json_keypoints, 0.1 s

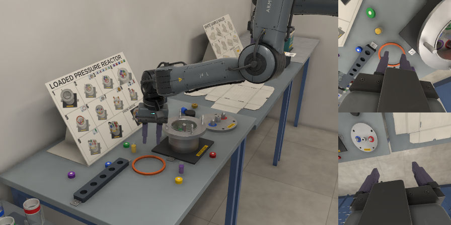R 200 -270 1100, 0 0 -100, 0 -100 0, 94. L 385 260 900, 6 2 -100, -86 -51 -6, 34. Base. Camera -163 1182 1510, 42 -80 -43, -88 -47 1
{"right": {"points": [200.1, -270.0, 1219.9, 200.1, -213.1, 1099.8, 200.1, -327.1, 1099.9]}, "left": {"points": [378.1, 257.2, 1020.2, 362.2, 246.1, 898.7, 408.3, 273.6, 902.1]}, "base": [0.0, 0.0, 0.000]}

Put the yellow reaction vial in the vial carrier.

{"right": {"points": [200.4, -270.3, 1219.9, 200.4, -213.3, 1099.9, 200.4, -327.3, 1099.9]}, "left": {"points": [415.6, 253.8, 1022.7, 404.7, 233.6, 901.9, 435.4, 277.7, 903.7]}}
